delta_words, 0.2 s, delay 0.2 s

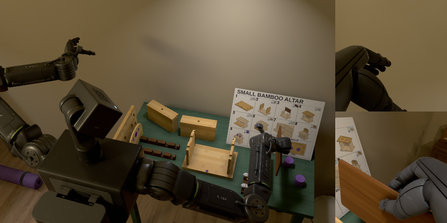R 417 1101 879, 13 86 49, 99 -13 -2, 1, tips 13 32 104, 18 47 105, 3 45 105, -10 41 103, -23 42 91. L -380 722 1121, 51 43 74, 71 28 -65, 81, tips 13 10 103, 18 -89 104, 3 -89 105, -11 -90 102, -24 -88 86. Base. Camera 1342, -4 70 71, 100 6 0

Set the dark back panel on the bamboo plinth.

R left 94 up 37 away 56 tipaway 1 ccw 29 tipright 1 close 1t501511496i499493497m500498499r500498499l500501500 L right 0 tipaway 0 B500500500
